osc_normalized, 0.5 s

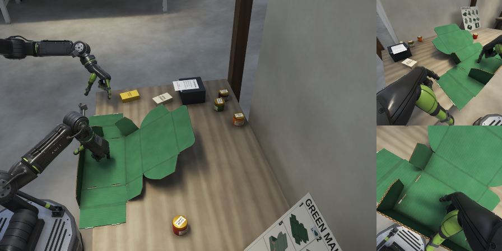R 445 55 38, -43 10 -90, 89 18 -41, 78, tips 13 -20 119, 22 106 124, 5 40 64, -9 37 59, -21 38 54. L 408 374 92, -8 -55 -83, -99 15 0, 68, tips 15 16 122, 17 -94 127, 6 -40 64, -9 -38 58, -21 -37 55. Base. Camera 824 -827 989, -1 75 -67, 100 2 1

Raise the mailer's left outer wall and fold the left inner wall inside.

[-0.002, 0.000, 0.001, 0.000, 0.000, 0.000, -0.58, 0.000, 0.000, 0.000, 0.000, 0.000, 0.000, 0.000, 0.000, 0.000, 0.000, 0.000, 0.000, 0.000, 0.000, 0.000, 0.027, -0.007, -0.168, -0.157, -0.202, 0.504, -0.43, 0.000, 0.000, 0.000, 0.000, 0.000, 0.000, 0.000, 0.000, 0.000, 0.000, 0.000, 0.000, 0.000, 0.000, 0.000, 0.000, 0.000, 0.000]
